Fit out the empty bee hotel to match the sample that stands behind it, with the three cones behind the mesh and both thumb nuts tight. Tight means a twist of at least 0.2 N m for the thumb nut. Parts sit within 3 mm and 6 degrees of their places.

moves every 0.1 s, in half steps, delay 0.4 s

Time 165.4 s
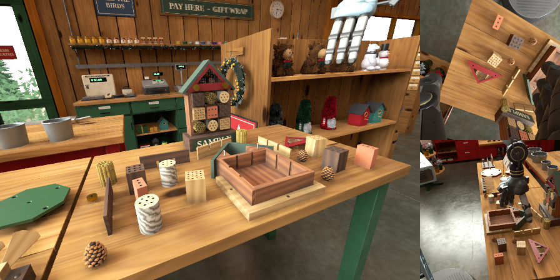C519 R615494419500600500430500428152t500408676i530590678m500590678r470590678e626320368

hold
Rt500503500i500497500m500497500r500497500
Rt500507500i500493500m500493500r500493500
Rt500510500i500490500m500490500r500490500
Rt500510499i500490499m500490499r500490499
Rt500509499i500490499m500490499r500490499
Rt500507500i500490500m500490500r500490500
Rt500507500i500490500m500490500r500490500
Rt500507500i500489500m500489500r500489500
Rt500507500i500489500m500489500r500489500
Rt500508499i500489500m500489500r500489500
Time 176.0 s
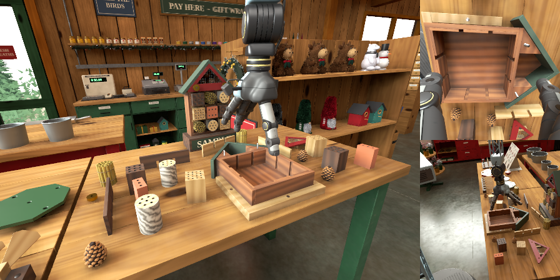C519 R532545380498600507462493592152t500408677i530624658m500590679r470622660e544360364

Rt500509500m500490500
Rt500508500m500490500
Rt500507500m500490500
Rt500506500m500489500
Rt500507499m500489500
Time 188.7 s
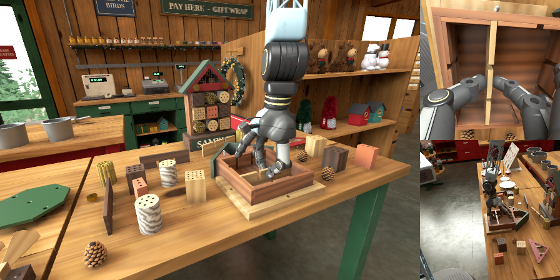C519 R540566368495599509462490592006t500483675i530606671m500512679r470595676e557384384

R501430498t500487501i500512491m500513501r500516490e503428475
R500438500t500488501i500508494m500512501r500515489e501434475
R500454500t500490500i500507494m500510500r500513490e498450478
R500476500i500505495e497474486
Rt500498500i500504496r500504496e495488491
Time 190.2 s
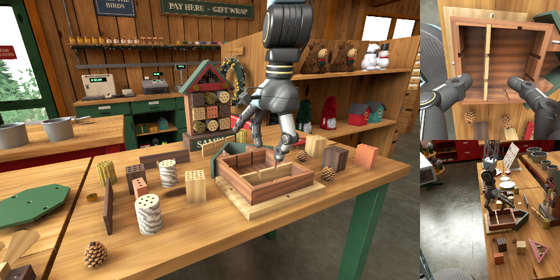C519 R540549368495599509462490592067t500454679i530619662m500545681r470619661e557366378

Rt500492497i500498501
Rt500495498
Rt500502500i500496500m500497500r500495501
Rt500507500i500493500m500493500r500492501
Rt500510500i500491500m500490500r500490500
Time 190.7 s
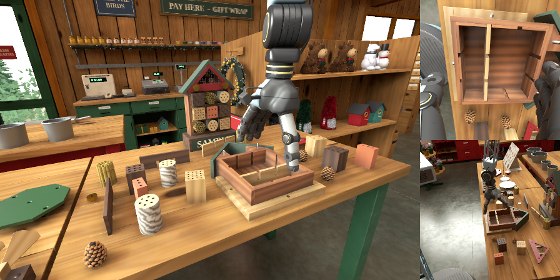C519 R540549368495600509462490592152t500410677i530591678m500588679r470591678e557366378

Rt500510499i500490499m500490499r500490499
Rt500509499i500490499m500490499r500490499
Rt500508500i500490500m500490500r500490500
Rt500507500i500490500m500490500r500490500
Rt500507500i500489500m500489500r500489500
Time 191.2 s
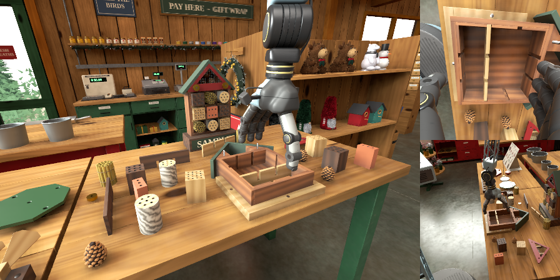C519 R540549368495599509462490592141t500416676i530582679m500580679r470581679e557366378

Rt500507500i500489500m500489500r500489500
Rt500508499i500489500m500489500r500489500
Rt500508499i500489500m500489500r500489500
Rt500509500i500489500m500489500r500489500
Rt500509500i500489500m500488500r500488500
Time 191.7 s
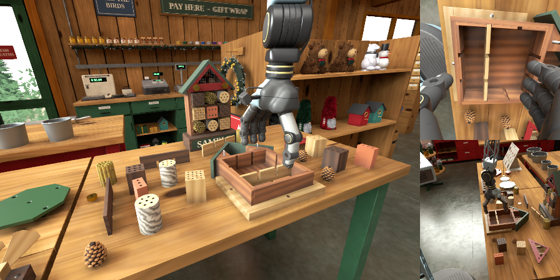C519 R540549368495599509462490592113t500428676i530565678m500564678r470565678e557366378

Rt500510500i500488500m500488500r500488500
Rt500511500i500488500m500488500r500488500
Rt500510500i500488500m500489500r500489500
Rt500510500i500489500m500489500r500489500
Rt500511500i500490500m500495500r500490500
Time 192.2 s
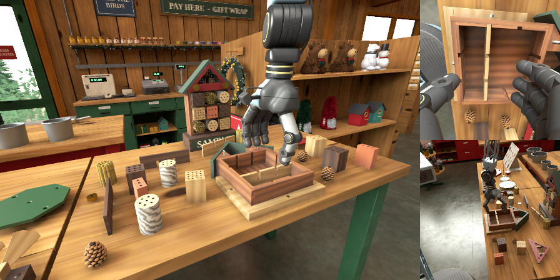C519 R540549368495599509462490592084t500439676i530548678m500547678r470547678e557366378

Rt500512500i500495500m500495500r500495500
Rt500512500i500496500m500496500r500496500
Rt500512500
Rt500502500
Rt500508498i500494499m500494499r500495499
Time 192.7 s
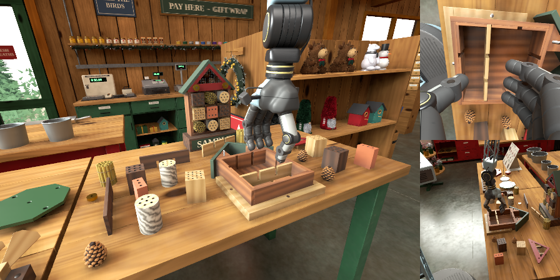C519 R540549368495599509462490592055t500454676i530531678m500532678r470531678e557366378

Rt500503500i500499500m500499500r500500501
Rt500503500r500499500
Rt500509498i500497499m500497499r500497499
R494500510t500502500i500502500m500502500r500501500
R483500526500498500500
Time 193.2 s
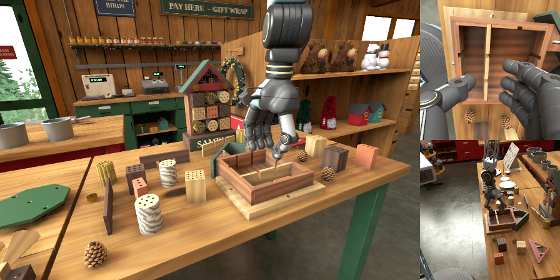C519 R540549368495599509462490592037t500466675i530527678m500526678r470527678e557366378

R470500548498494499500i500503501
R457500569499492497500
R446500586499490497500
R438500596500490500500
R436500602500488500500
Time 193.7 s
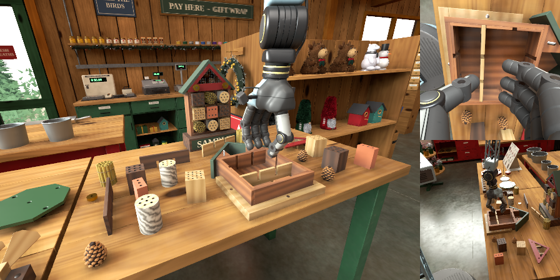C519 R537549371495600509461490592034t500470675i530528678m500528678r470527678e556365377

R435502603501488498500
R433502603501488498500
R434500603501488498500e450552469
R437500606500488500500e462558483
R437502604502488501500
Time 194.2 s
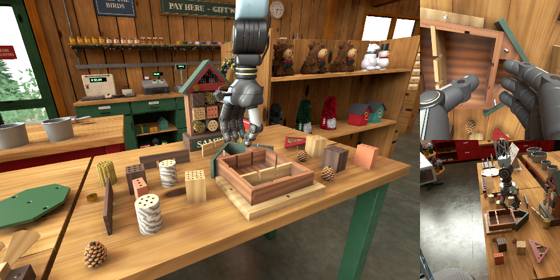C519 R524549394495600507453492588035t500470675i530529678m500528678r470528678e541367365

R439502599502490501500
R445502590502490501500
R458506569502492501500
R475518542
R489520517502498501500
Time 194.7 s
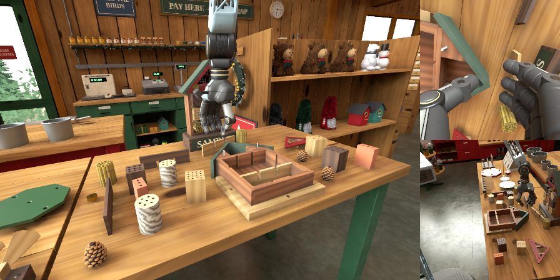C519 R507550420496600506444493582035t500470675i530529678m500528678r470528678e529380358

R498514506
hold
hold
hold
R503512503t500501500i500498500m500499500r500498500
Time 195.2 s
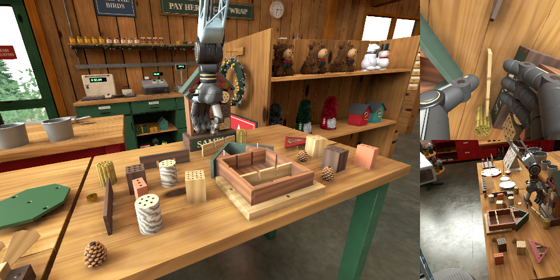C519 R499553433496600505440494579035t500470675i530529678m500528678r470528678e528393360

R508526507t500504500i500495500m500496500r500495500
R510542508i500495500r500495500
R508552507t500504500i500495500m500496500r500495500
R503556503t500504500i500495500m500496500r500495500
R502552501t500504501i500495500m500496501r500495500
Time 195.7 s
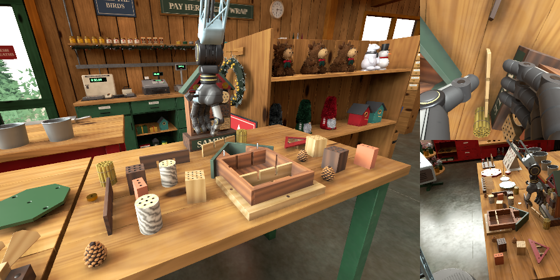C519 R499554433496600506440493579035t500470675i530528678m500528678r470527678e528394361

R502536501t500504501i500495500m500496501r500495500
R502520501t500504500i500495500m500495500r500495500
Rt500506500i500495500m500494500r500495500
Rt500506500i500495500m500494500r500495500
Rt500505500i500495500m500494500r500495500
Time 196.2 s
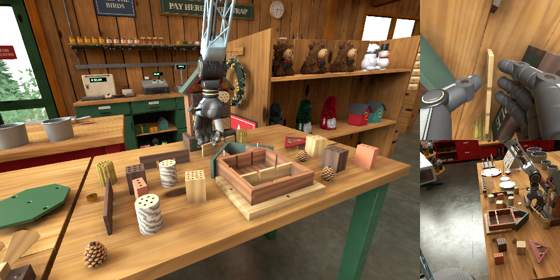C519 R501567434496600506440493580023t500476676i530520678m500522678r470519678e529405364

R500500500t500505500i500495500m500494500r500494500
Rt500505500i500495500m500494500r500494500
Rt500501500i500499500m500494500r500499500
Rt500506497i500497498m500497498r500497498
R501490498t500514493i500493496m500494496r500492496
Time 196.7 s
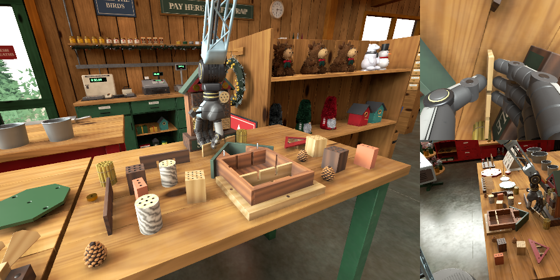C519 R501569434496600506440493579008t500483676i530513678m500514678r470512678e529408364

R500470500t500522489i500489495m500490495r500488495
R500440500t500523489i500488496m500489495r500487495e496446490
R500412500e493426484
R503394493498502499500i500489495m500489495e495408479
R507388481e498398473
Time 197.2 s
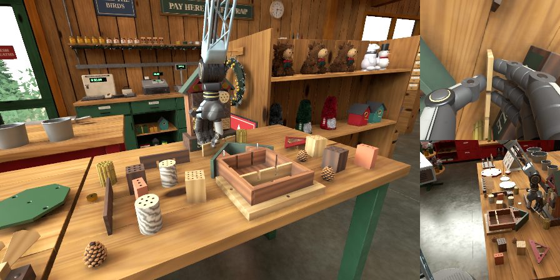C519 R501567434496600506440493579003t500484676i530511678m500511678r470511678e529407364

R520412454498506499500r500488494
R532450418498510499500
R545488391499514497500
R546502383499516497500
R546506383499516497500
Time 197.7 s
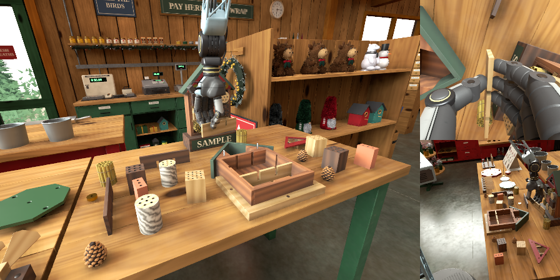C519 R502544432495600506441492580002t500485675i530511678m500511678r470510678e529387361

R548506384498516499500
R548506384498514499500
R548504384498514499500
R542512394498514499500
R535524417498512499500
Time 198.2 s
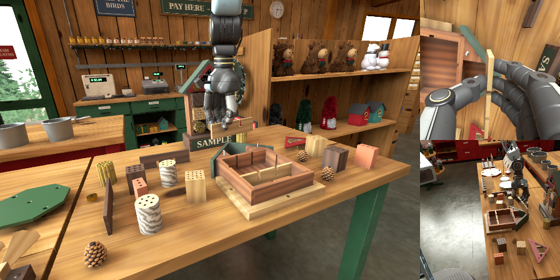C519 R513541405496600507451493587002t500485675i530511678m500511678r470510678e530369353

R523536447
R512540475498502499500
R503532493
R500516500
R500504500500500500500
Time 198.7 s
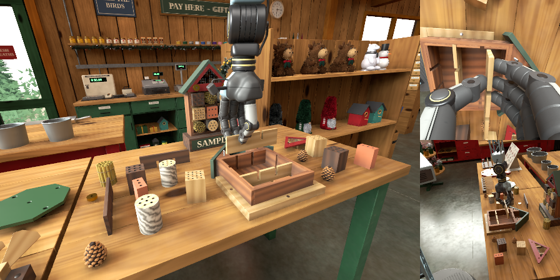C519 R523545380497600507462493592002t500485675i530511678m500511678r470510678e536361356

hold
hold
R498504499503500497500
R498506499505500493500
R496506499506500491500
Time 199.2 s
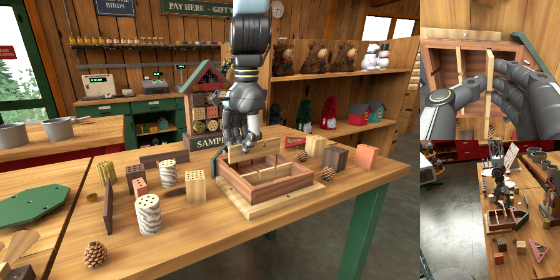C519 R524550378497600506462493592002t500485675i530511678m500511678r470510678e537366361

R496504499
R499506502503500497500
R503508503
R500510500
R499508497
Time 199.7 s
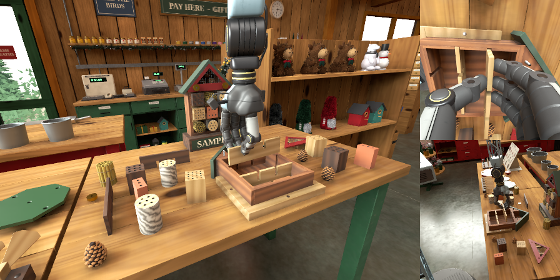C519 R523551378501600509462492592002t500485675i530511678m500511678r470510678e531368354

R498506499
R496502499
R498504499499500502500
R500504500499500504500
R504504501498500506500
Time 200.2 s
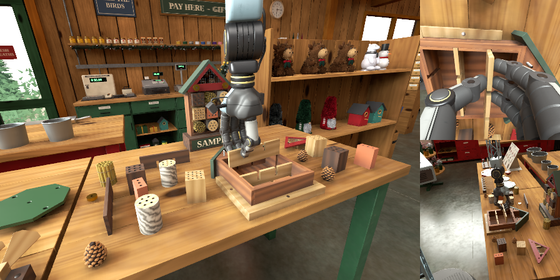C519 R523553378502599510462492592002t500485675i530511678m500511678r470510678e528370352

R504502501497500507500
hold
hold
hold
hold
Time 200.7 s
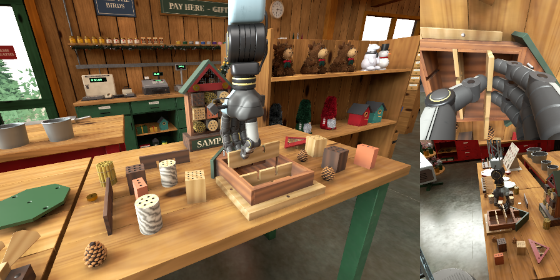C519 R523555378500600509462491592002t500485675i530511678m500511678r470510678e531371357

R502512501499500502500
R501524503
R501530503
R498528499
R501530498
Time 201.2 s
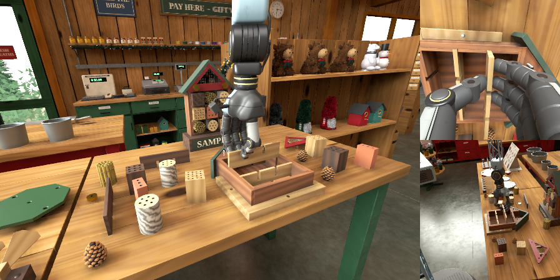C519 R523555378498600508462491592002t500485675i530511678m500511678r470510678e536370361

R500532500e510534523
R500530500e511530522
R500522500e509522516
R501512498e503512508
Re501502503
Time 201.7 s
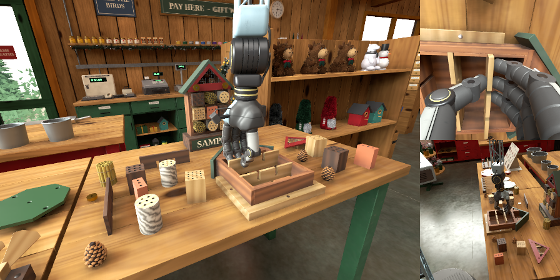C519 R524562378497600508462492592002t500485675i530511678m500511678r470510678e537377366

hold
hold
hold
Rt500511496i500494498m500494498r500494498
R500498500t500501500i500499500m500499500r500499500
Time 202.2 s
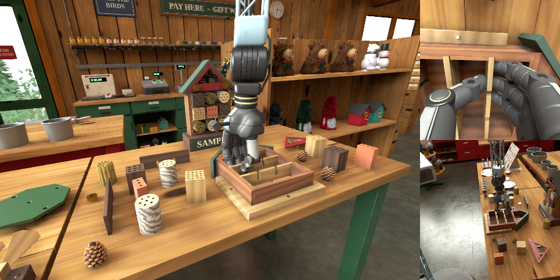C519 R524566378497600508462492592002t500485675i530511678m500511678r470510678e538382369

Rt500499500i500501500m500501500r500501500
hold
Rt500500499i500501499m500501499r500501499
R500496500t500499499
R500480500t500495500i500505500m500505500r500505500
R500460500t500490500i500511500m500510500r500510500
R500440500t500488500i500513500m500512500r500512500
R500430500t500488500i500512500m500512500r500513500
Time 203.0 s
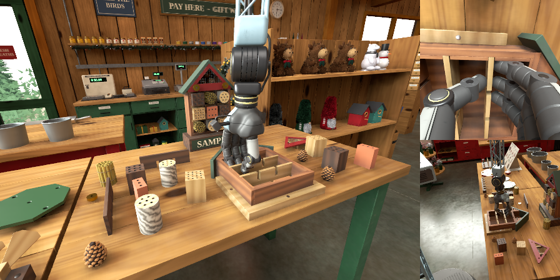C519 R524566378497600508462491592007t500483676i530513678m500513678r470512678e538382368

R500436500t500489500i500511500m500512500r500512500
R502452501t500489500i500511500m500512500r500512500
R501476498
Rt500496500
hold
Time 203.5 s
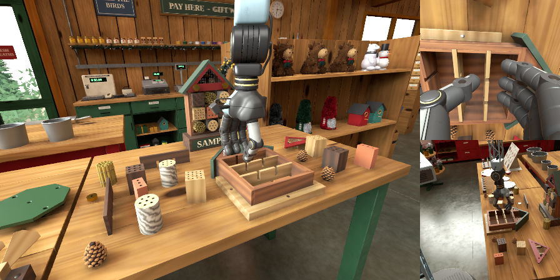C519 R523553378497600508462491592033t500470676i530527678m500526678r470526678e538371364

hold
hold
Rt500497501i500505502m500503501r500505501
Rt500484505i500523503m500516504r500523503
Rt500465505i500555498m500534504r500555498
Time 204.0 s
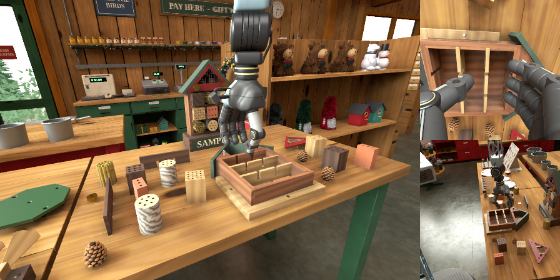C519 R524549378497600508462491592051t500462676i530536678m500536678r470536678e538365360

Rt500452500i500571485m500540501r500571485
Rt500464497i500561477m500538496r500561477
Ri500529485r500530485
Rt500488496i500514490m500511497r500513491
Ri500508494r500507494
Rt500496498
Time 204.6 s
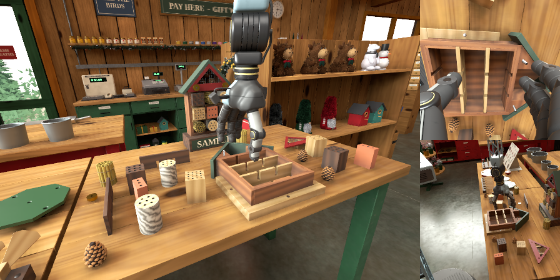C519 R524549378497600508462491592113t500431682i530588678m500568683r470588678e537365360

Rt500503499m500497500
Rt500507500m500494500
Rt500509499m500491499
Rt500510499m500490499
Rt500509499m500490499
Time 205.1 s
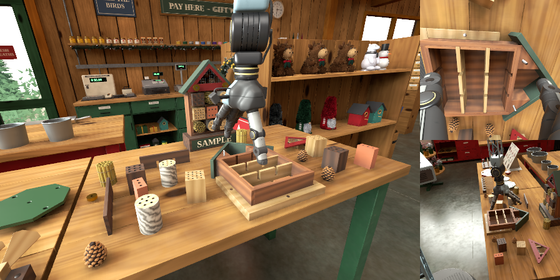C519 R524549378497600508462491592152t500407676i530624657m500590678r470623658e537365360

Rt500508500m500490500
Rt500507500m500490500
Rt500506500m500489501
Rt500507499m500489500
Rt500507499m500489500
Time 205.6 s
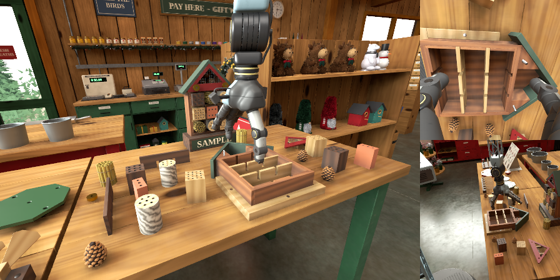C519 R524549378497600508462491592132t500421676i530625657m500576678r470624657e537365360

Rt500508500m500489500
Rt500508500m500489500
Rt500509500m500488500
Rt500509500m500488500
Rt500509500m500488500
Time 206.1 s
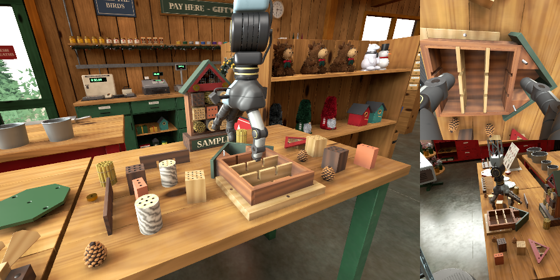C519 R524549378497600508462491592106t500431676i530625657m500560678r470624657e537365360

Rt500509500m500489500
Rt500509500m500489500
Rt500510500m500490500
Rt500510500m500495500
Rt500511500m500496500
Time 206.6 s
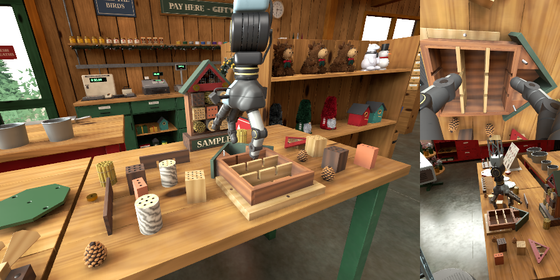C519 R524549378497600508462491592077t500442676i530625657m500542678r470624657e537365360

Rt500512500
Rt500512500
Rt500502499m500496499
Rt500508498i500497502m500485496r500496504
Rt500503500i500499500m500501500r500501500
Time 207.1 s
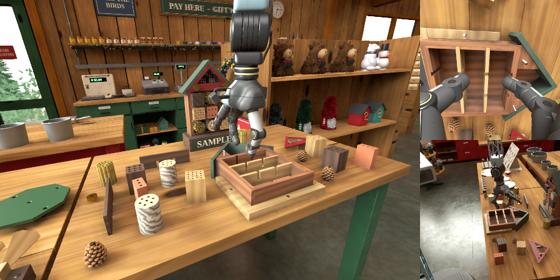C519 R524549378497600508462491592051t500456676i530625657m500530678r470624657e537365360

Rt500504500i500501499m500504501
R491500505t500502501r500501499
R473500513m500503501
R445500524500502500500r500502498
R421500531500504500500e428524422
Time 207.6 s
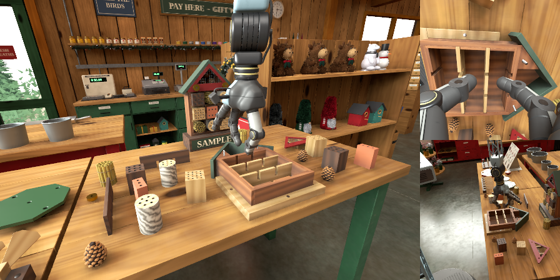C519 R524549378497600508462491592031t500467675i530622659m500521676r470624658e537365360

R400500540500504500500
R391500547500504500500
R386502549500506500500
R386502549500506500500
R386502549502506501500
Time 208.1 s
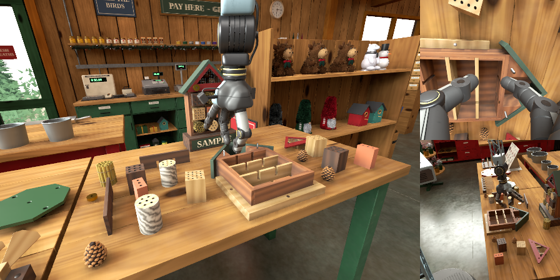C519 R514549382497600508463492593036t500469676i530625657m500528678r470623659e528368351

R385500551502504501500
R385500551502504501500
R385502551502506501500e480586486
R391502547501506503500e488586497
R401502545501504503500
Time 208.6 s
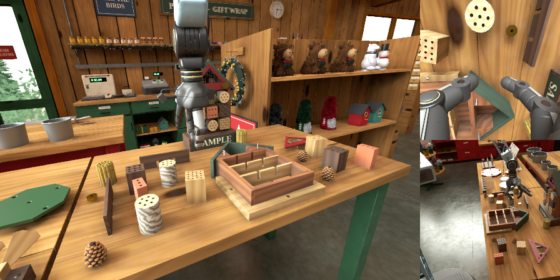C519 R486550394498600507468493595036t500469676i530625657m500528678r470623659e512383332

R424508534501504503500
R454518523
R480522512
hold
hold
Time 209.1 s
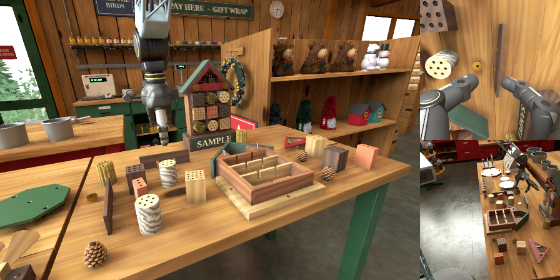C519 R458550406499600507472493596036t500469676i530625657m500528678r470623659e507405329

hold
R500500500
R502502501t500502500m500498500r500502498
R513512505t500505500m500495500
R526524510498498499500t500505500m500495500
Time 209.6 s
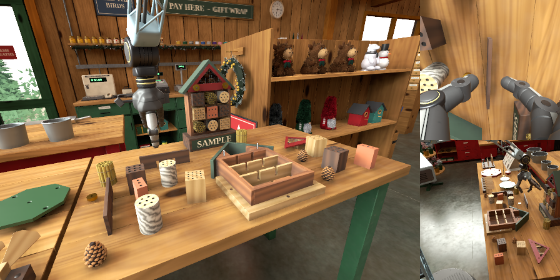C519 R451553409498600507473493596036t500469676i530625657m500528678r470623659e508413332

R531542514t500505500m500495500
R525552512500498500500t500505500m500495500
R517556507t500505500m500495500
R506550502499498502500t500505500m500495500
R504538501t500505500m500495500
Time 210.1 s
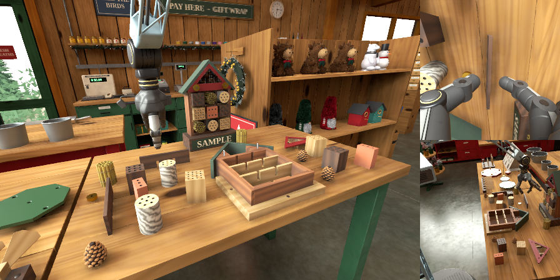C519 R454555410498600507473493596029t500472676i530625657m500524678r470622659e509414333

R501520503t500505500m500495500
R502506501t500505500m500495500
Rt500505500m500495500
R500500500t500505500m500494500
Rt500502500m500499500
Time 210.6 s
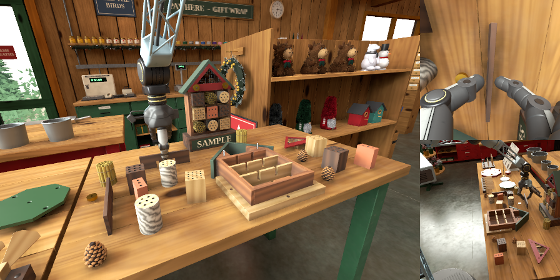C519 R457568412498600506471494596015t500479676i530625657m500517678r470622659e512423337

Rt500507497i500497503m500487494r500501499
Rt500515493i500493506m500475487r500498502
Rt500522489i500493506m500466480r500494505
R500486500t500521489i500492506r500492506
R500462500t500521489i500492506r500492506e491468486
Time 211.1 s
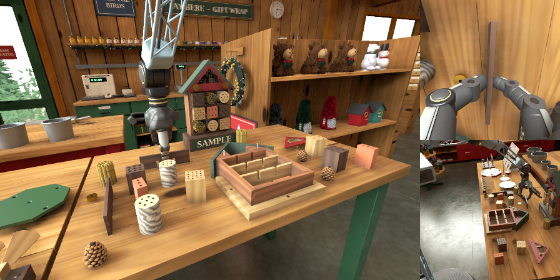C519 R458569412498600506471494596005t500484676i530625657m500513679r470622659e512424337

R500428500t500521490i500492506r500494504e486438481
R501400498i500492505r500498501e486412481
R514386493501492498500i500492505e489388474
R538394481499476497500i500492505r500503498e496376473
R566426464497458497500i500492505e505382483
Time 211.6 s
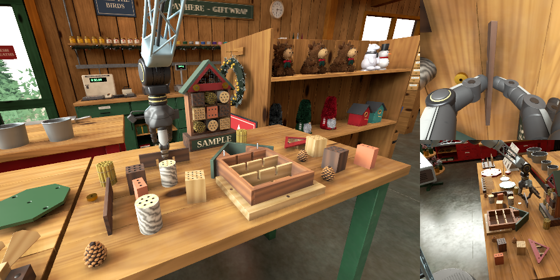C519 R457566412498600506471494596001t500486675i530615665m500511678r470611668e511421336

R587462455497444497500
R600494449497436497500
R606504445497432497500
R606504443497430497500
R612502441497428497500
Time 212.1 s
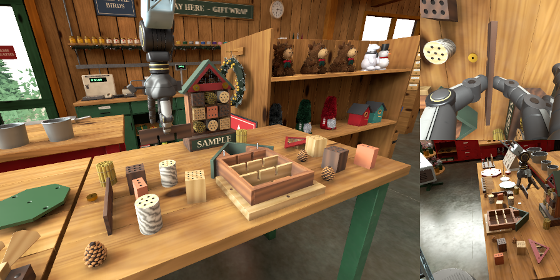C519 R464542408497600506457493590001t500486675i530603673m500511678r470605672e509394331

R616504441498426499500
R616504441498424499500
R619504439498424499500
R617504439497424501500
R614506440497426501500
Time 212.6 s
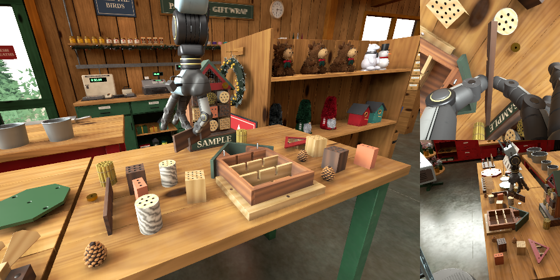C519 R490541394496600503414495551001t500486675i530600675m500511678r470605672e520372341

R602516448497434501500
R582526457497448501500
R547538473498470499500
R522540489498488499500
R503528497
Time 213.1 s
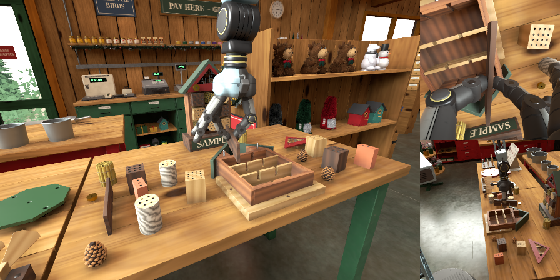C519 R519542379494600499401494486001t500486675i530600675m500511678r470605672e542360362

R500510500500500500500
hold
hold
hold
R500502500501502503500
